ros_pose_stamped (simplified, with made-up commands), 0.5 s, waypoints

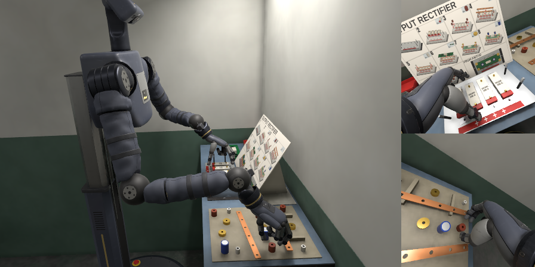R 553 -365 900, 0 0 -100, 95 -31 0, 33, tips 15 23 125, 24 71 125, 6 70 125, -10 40 66, -21 39 59. L 420 100 944, 2 -32 -95, -100 -3 -1, 94, tips 15 8 124, 24 -101 125, 6 -101 125, -10 -41 65, -21 -39 59. Base. Camera 369 -1039 1475, -3 95 -32, 100 2 -4
right_pose: {position: {x: 0.5529, y: -0.3646, z: 0.9005}, orientation: {x: -0.808, y: -0.589, z: 0.000, w: 0.000}}
right_gripper: {position: 0.0329}
right_thumb: {thumb_x: 0.0153, thumb_y: 0.0227, thumb_z: 0.1248}
right_index: {index_x: 0.0238, index_y: 0.0710, index_z: 0.1248}
right_middle: {middle_x: 0.0060, middle_y: 0.0703, middle_z: 0.1248}
right_ring: {ring_x: -0.0099, ring_y: 0.0401, ring_z: 0.0659}
right_little: {little_x: -0.0210, little_y: 0.0389, little_z: 0.0593}
left_pose: {position: {x: 0.4200, y: 0.0996, z: 0.9442}, orientation: {x: 0.707, y: -0.689, z: 0.119, w: 0.108}}
left_gripper: {position: 0.0942}
left_thumb: {thumb_x: 0.0148, thumb_y: 0.0082, thumb_z: 0.1242}
left_index: {index_x: 0.0238, index_y: -0.1011, index_z: 0.1254}
left_middle: {middle_x: 0.0059, middle_y: -0.1010, middle_z: 0.1255}
left_ring: {ring_x: -0.0102, ring_y: -0.0406, ring_z: 0.0653}
left_little: {little_x: -0.0214, little_y: -0.0394, little_z: 0.0587}
base: {forward: 0.0000, left: 0.0000, turn_left: 0.000}

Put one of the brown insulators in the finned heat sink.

right_pose: {position: {x: 0.5528, y: -0.3646, z: 0.9004}, orientation: {x: -0.808, y: -0.589, z: 0.000, w: 0.000}}
right_gripper: {position: 0.0332}
right_thumb: {thumb_x: 0.0153, thumb_y: 0.0222, thumb_z: 0.1240}
right_index: {index_x: 0.0238, index_y: 0.0711, index_z: 0.1249}
right_middle: {middle_x: 0.0060, middle_y: 0.0705, middle_z: 0.1249}
right_ring: {ring_x: -0.0102, ring_y: 0.0402, ring_z: 0.0660}
right_little: {little_x: -0.0210, little_y: 0.0388, little_z: 0.0599}
left_pose: {position: {x: 0.4194, y: 0.0985, z: 0.9446}, orientation: {x: 0.707, y: -0.689, z: 0.118, w: 0.108}}
left_thumb: {thumb_x: 0.0146, thumb_y: 0.0082, thumb_z: 0.1243}
left_index: {index_x: 0.0238, index_y: -0.1010, index_z: 0.1254}
left_middle: {middle_x: 0.0058, middle_y: -0.1017, middle_z: 0.1255}
left_ring: {ring_x: -0.0103, ring_y: -0.0402, ring_z: 0.0655}
left_little: {little_x: -0.0212, little_y: -0.0395, little_z: 0.0593}
base: {forward: 0.0000, left: 0.0000, turn_left: -0.001}
